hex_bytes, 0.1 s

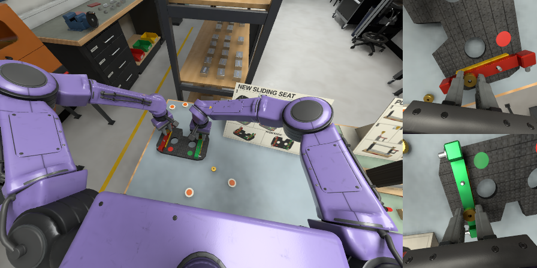R -3 615 364, 0 100 0, -97 0 25, 23. L -189 619 406, 0 100 0, -71 0 -71, 25. Base. Head 9 58. Camera 675, 0 85 53, 100 0 0

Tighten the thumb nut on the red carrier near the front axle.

800800800800800800FFF7FC7FA801800800800FF3800800800800800
